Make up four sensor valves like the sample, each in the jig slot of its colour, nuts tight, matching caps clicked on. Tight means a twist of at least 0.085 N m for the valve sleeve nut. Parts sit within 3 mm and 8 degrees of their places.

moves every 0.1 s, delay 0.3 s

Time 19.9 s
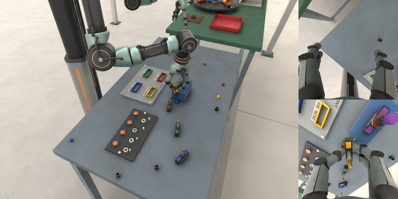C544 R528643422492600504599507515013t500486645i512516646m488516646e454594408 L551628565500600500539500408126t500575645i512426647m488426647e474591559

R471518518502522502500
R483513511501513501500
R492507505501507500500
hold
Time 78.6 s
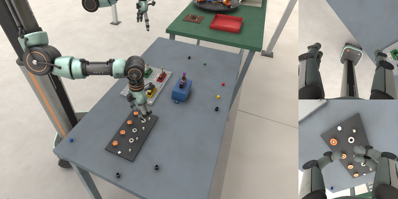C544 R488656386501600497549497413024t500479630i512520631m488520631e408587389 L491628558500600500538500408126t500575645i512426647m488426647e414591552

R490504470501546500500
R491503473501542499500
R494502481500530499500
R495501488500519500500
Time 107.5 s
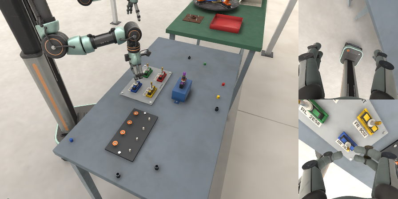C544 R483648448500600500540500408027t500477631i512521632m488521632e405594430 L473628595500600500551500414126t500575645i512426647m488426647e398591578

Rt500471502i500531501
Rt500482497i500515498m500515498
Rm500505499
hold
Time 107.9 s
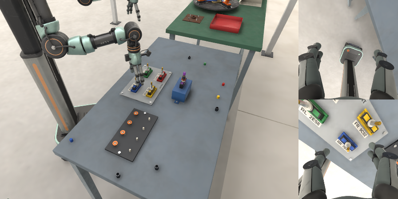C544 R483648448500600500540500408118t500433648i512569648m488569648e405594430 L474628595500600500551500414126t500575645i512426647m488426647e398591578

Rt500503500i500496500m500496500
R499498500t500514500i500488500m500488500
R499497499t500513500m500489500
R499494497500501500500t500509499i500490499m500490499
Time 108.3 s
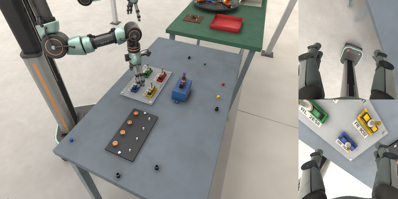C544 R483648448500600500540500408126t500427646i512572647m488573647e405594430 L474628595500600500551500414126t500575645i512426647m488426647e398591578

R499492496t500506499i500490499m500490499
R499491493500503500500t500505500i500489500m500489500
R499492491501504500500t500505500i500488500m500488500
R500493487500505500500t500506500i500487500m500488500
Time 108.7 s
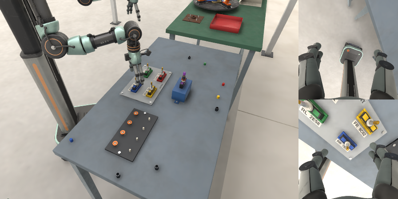C544 R483647447500600500539500408102t500440646i512559647m488559647e405594429 L474628595500600500551500414126t500575645i512426647m488426647e398591578

R500495484500507500500t500507500i500488500m500488500
R500497480500509500500t500508500i500488500m500488500
R499498477500510500500t500509500i500488500m500488500
R500499476500511500500t500509500i500488500m500488500
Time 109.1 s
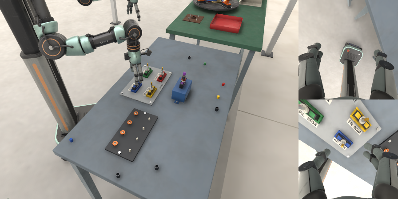C544 R483644441500600500531500405078t500448645i512542646m488543647e406592422 L474628595500600500551500414126t500575645i512426647m488426647e398591578

R500500475500511500500t500509500i500488500m500488500
R500502475500511500500t500511500i500489500m500488500
R500504475500512500500t500512500i500495500m500495500
R500506476500512500500t500512500i500495500m500495500
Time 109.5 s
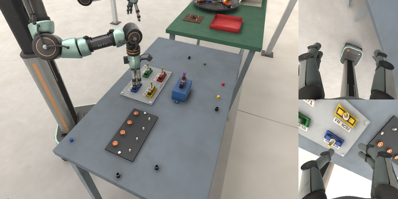C544 R484644431500600500516500401053t500459646i512528647m488529647e406587412 L474628595500600500551500414126t500575645i512426647m488426647e398591578

R500508477500513499500t500512500
R499510478500513499500t500502499m500497499
R499510478500512500500t500504499i500495499m500494499
R500510477500513500500t500501500i500499500m500499500
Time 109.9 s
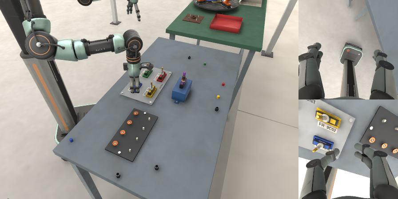C544 R484647420500600500497500400031t500473646i512521647m488522647e406582405 L474628595500600500551500414126t500575645i512426647m488426647e398591578

R500510478500513500500t500505500i500498500m500498500
R499509480500512500500t500502501i500502501m500502501
R499508482499511499500t500501500i500500499m500501500
R499506484499510499500t500501500i500502500m500502500
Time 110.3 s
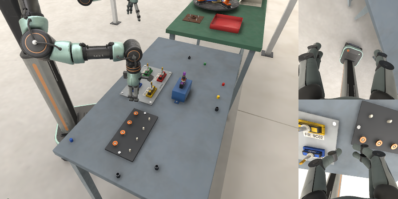C544 R485652410500600501478501402025t500476645i512519646m488519646e407579401 L474628595500600500551500414126t500575645i512426647m488426647e398591578

R499505488500508500500
R500504491500507500500
R500503492500506500500
R499501495
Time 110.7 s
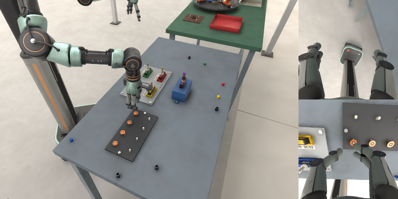C544 R485655403500600500463500407025t500478645i512520646m488520646e407578399 L474628595500600500551500414126t500575645i512426647m488426647e398591578

R499500497500502500500
hold
hold
hold
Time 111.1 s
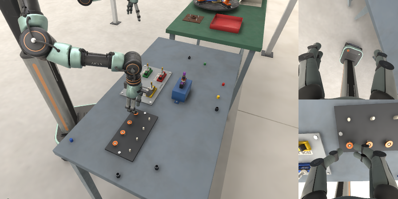C544 R485657401500600501458500409025t500478645i512520646m488521646e408578399 L474628595500600500551500414126t500575645i512426647m488426647e398591578

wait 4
R499498502
hold
hold
hold
R498504500
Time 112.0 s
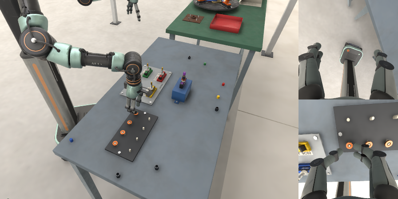C544 R485657401500600501457500410025t500478645i512520646m488521646e408578399 L474628595500600500551500414126t500575645i512426647m488426647e398591578

R498510500
R499514500
R499515500t500504500i500496500m500496500
R499513500i500495500
R499509500t500505500i500495500m500496500
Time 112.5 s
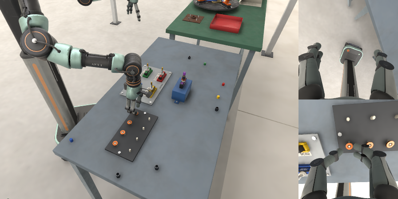C544 R485659401500600501457500410025t500478645i512520646m488521646e408578400 L474628595500600500551500414126t500575645i512426647m488426647e398591578

R499503500t500504500i500495500m500496500
Rt500504500i500495500m500496500
Rt500501500i500499500m500499500
Rt500504498i500498499m500498499
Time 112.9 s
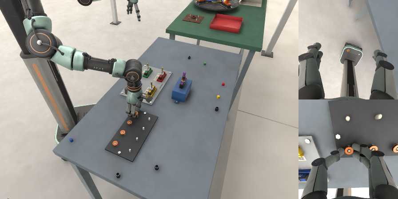C544 R485665400499600501457500410017t500482645i512516647m488517646e410581404 L474628595500600500551500414126t500575645i512426647m488426647e398591578

R499498500t500507497i500495498m500496498
R499491501t500509496i500494497m500494497
R499482503499499500500t500507497m500494498
R501476510499495500500t500508497i500494498m500493498
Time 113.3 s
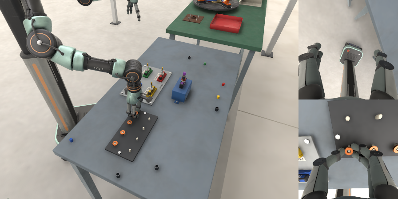C544 R485665400500600500457500410014t500484645i512515647m488516647e410581404 L473628595500600500551500414126t500575645i512426647m488426647e398591578

R502476521500490500500i500496499
R505480540500483500500t500507498
R508486555500478500500
R510488565500477500500
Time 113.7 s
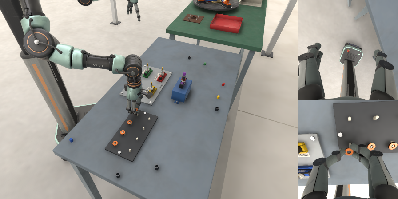C544 R485658403500600500462500407012t500485644i512513646m488516646e408579401 L474628595500600500551500414126t500575645i512426647m488426647e398591578

R510488566499478500500
R510487566499479500500
R510487568500480500500
R509488566500482500500
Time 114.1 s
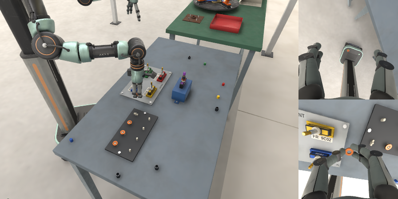C544 R489652427500600500493500400012t500485645i512513646m488516646e411589418 L474628595500600500551500414126t500575645i512426647m488426647e398591578

R510488566499483500500
R509490562499484500500
R508491558500485500500t500504499i500498500m500494498
R506495541500489500500
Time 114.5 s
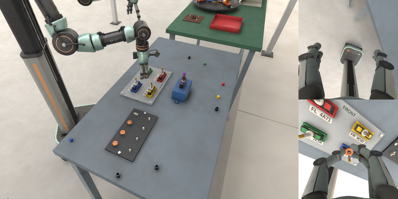C544 R493647453500600499519499402012t500485645i512513646m488516646e415594439 L474628595500600500551500414126t500575645i512426647m488426647e398591578

R503498525500493499500
R501500510t500505498
R500499503
R499499499
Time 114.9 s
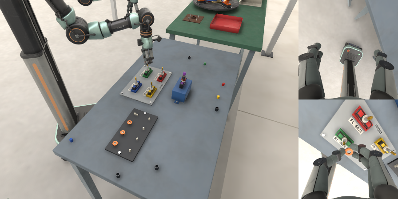C544 R497644479500600498541498409012t500485645i512513646m488516646e419593462 L474628595500600500551500414126t500575645i512426647m488426647e398591578

hold
hold
hold
hold
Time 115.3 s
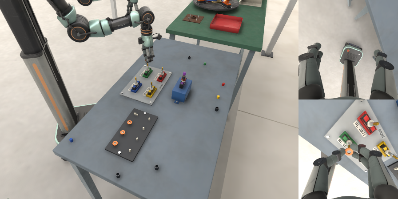C544 R497644480501600498542498409012t500485645i512513646m488516646e419592463 L473628595500600500551500414126t500575645i512426647m488426647e398591578

hold
R499499498
hold
hold
hold
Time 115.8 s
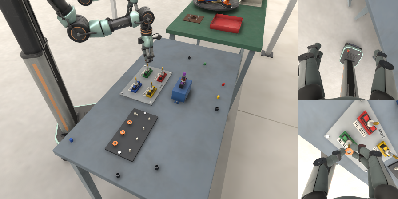C544 R497644480501600498542498409012t500485645i512513646m488516646e419592463 L473628595500600500551500414126t500575645i512426647m488426647e398591578

R500505500498500499500
R501511501497500498500
R501515501
R500516500
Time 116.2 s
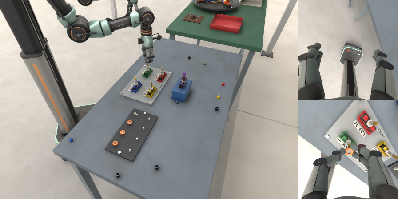C544 R498645480502600497542497409012t500485645i512513646m488516646e419592463 L473628595500600500551500414126t500575645i512426647m488426647e398591578

R500516499
R499516500
R499515500
R499513500t500503499i500499500m500496499
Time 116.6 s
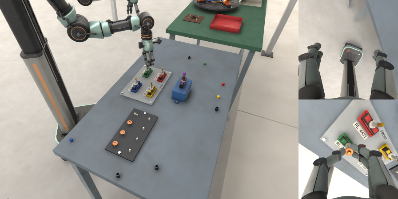C544 R498652480503600495542495409012t500485645i512513646m488516646e419592464 L474628595500600500551500414126t500575645i512426647m488426647e398591578

R499507499t500501500m500498500
Rt500499500i500501500m500501500
Rt500498500i500502500m500502500
R499499500t500497500i500504500m500503500
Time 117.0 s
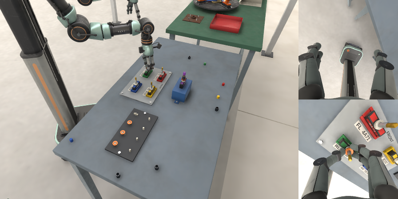C544 R498658480503600495542495409012t500485645i512513647m488516647e419592464 L473628595500600500551500414126t500575645i512426647m488426647e398591578

Rt500496500i500505500m500504500
Ri500505500m500503500
Ri500504500m500501500
Rt500498500
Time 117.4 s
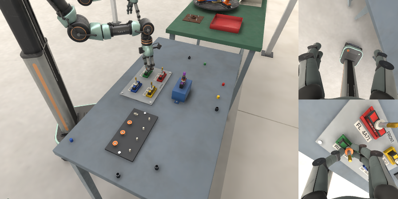C544 R498658480503600496542495409019t500481646i512516647m488519647e419592463 L473628595500600500551500414126t500575645i512426647m488426647e398591578

Rt500499500
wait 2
R499492500
R499484500
R499474499501500500500
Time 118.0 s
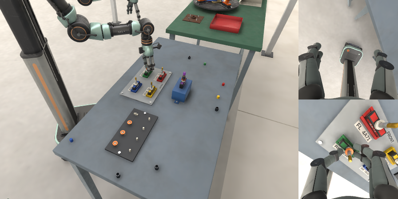C544 R498658480503600496542495409024t500479646i512520647m488520647e419592463 L473628595500600500551500414126t500575645i512426647m488426647e398591578

R499467499502500501500
R499471499503500502500
R500480499503500503500
R499490499
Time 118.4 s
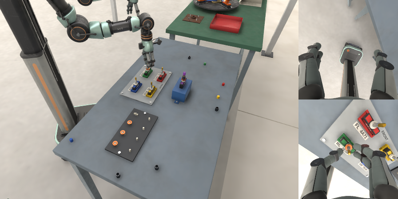C544 R498650480503600497542496409024t500479646i512520647m488520647e419592464 L474628595500600500551500414126t500575645i512426647m488426647e398591578

hold
hold
R499499500
hold
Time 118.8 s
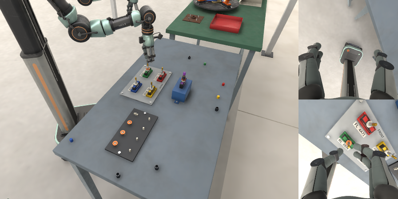C544 R498643480500600500542500409024t500479646i512520647m488520647e421592462 L474628595500600500551500414126t500575645i512426647m488426647e398591578

hold
B498498501
B493492503
B485483506
B476473509
B469464512
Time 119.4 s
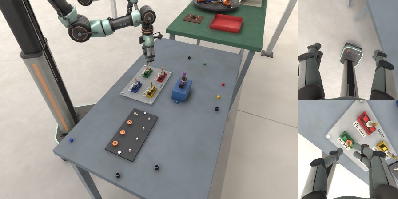C544 R498643480500600499542500409024t500479646i512520647m488520647e420592461 L473628595500600500551500414126t500575645i512426647m488426647e397591577

B464458515
B461455516
B459452516
B460452517
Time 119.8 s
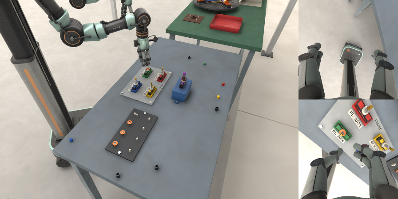C544 R490643469500600499545500411024t500479646i512520647m488520647e415592451 L462628583500600500553500415126t500575645i512426647m488426647e389591566

B460452517
B463457515
B466461513
B473469511
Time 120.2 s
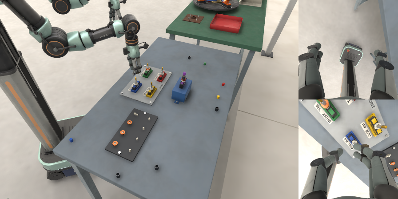C544 R478643449500600500550500413024t500479646i512520647m488520647e403592425 L443628561500600500558500419126t500575645i512426647m488426647e370591538

B480476508
B488486505
hold
hold
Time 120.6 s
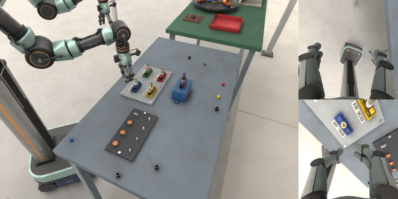C544 R471642435500600500553500415024t500479646i512520647m488520647e397592409 L432627546501600501561500421126t500575645i512426647m488426647e360591522

hold
hold
hold
hold
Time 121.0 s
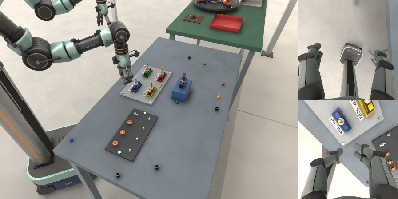C544 R471643436500600500553500415024t500479646i512520647m488520647e396592408 L432628547500600500561500421126t500575645i512426647m488426647e359591520

hold
hold
hold
hold
